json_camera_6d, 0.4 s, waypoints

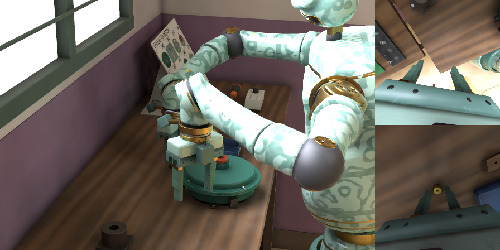R -43 92 1835, -2 93 37, 46 -32 83, 36. L 13 136 1313, -2 93 36, 81 -19 56, 68. Base. Camera 801, 1 -93 -37
{"right": {"position": [-0.043, 0.092, 1.835], "rotation": [-0.890, -0.182, 0.419, 0.456, -0.321, 0.830], "gripper": 0.036}, "left": {"position": [0.013, 0.136, 1.313], "rotation": [-0.588, -0.303, 0.750, 0.809, -0.193, 0.555], "gripper": 0.068}, "base": [0.000, 0.000, 0.000]}

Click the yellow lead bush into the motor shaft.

{"right": {"position": [-0.043, 0.103, 1.839], "rotation": [-0.890, -0.183, 0.418, 0.456, -0.320, 0.831], "gripper": 0.036}, "left": {"position": [0.013, 0.136, 1.313], "rotation": [-0.588, -0.304, 0.750, 0.809, -0.193, 0.556], "gripper": 0.068}, "base": [0.000, 0.000, 0.000]}
